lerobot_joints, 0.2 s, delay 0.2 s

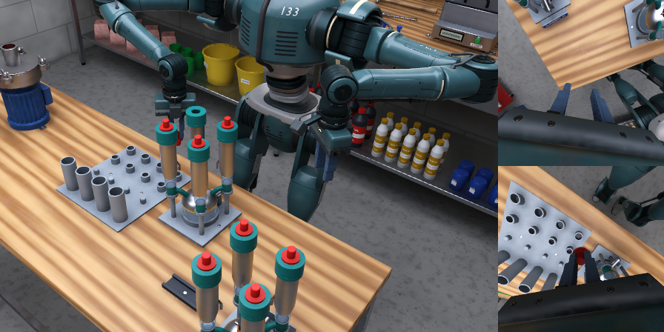R joints 92 47 -115 131 -106 71 43, 314 -165 171, 1 0 -100, -69 73 -1, 14. L joints 109 77 -104 124 -84 91 -172, 357 322 307, 0 0 -100, -62 -79 0, 38. Torso joints 474. Base. Camera 1140 658 949, -65 -45 -61, -59 81 4
{"right_j1.pos": 91.6, "right_j2.pos": 47.4, "right_j3.pos": -115.4, "right_j4.pos": 131.1, "right_j5.pos": -106.2, "right_j6.pos": 71.3, "right_j7.pos": 42.8, "right_grip.pos": 13, "left_j1.pos": 108.8, "left_j2.pos": 76.9, "left_j3.pos": -104.3, "left_j4.pos": 123.9, "left_j5.pos": -84.3, "left_j6.pos": 91.0, "left_j7.pos": -171.5, "left_grip.pos": 34, "t1.pos": 474.3, "forward.pos": 0.0, "left.pos": 0.0, "turn_left.pos": 0.0}

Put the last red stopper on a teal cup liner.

{"right_j1.pos": 102.7, "right_j2.pos": 45.8, "right_j3.pos": -105.9, "right_j4.pos": 135.8, "right_j5.pos": -89.0, "right_j6.pos": 79.2, "right_j7.pos": 45.3, "right_grip.pos": 0, "left_j1.pos": 108.8, "left_j2.pos": 76.9, "left_j3.pos": -104.2, "left_j4.pos": 124.0, "left_j5.pos": -84.3, "left_j6.pos": 91.1, "left_j7.pos": -171.5, "left_grip.pos": 34, "t1.pos": 473.5, "forward.pos": 0.0, "left.pos": 0.0, "turn_left.pos": 0.0}
